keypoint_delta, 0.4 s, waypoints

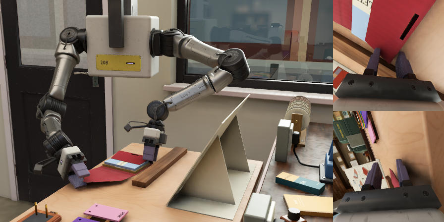R -260 477 1047, 59 42 -69, -32 91 27, 35. L -56 483 1255, -16 92 -35, 23 38 90, 37. Base. Camera 1331, 0 24 97, 100 -1 0

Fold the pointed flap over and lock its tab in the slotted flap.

R494477505530469524528463493 L500504500500499500502504507 B500500500
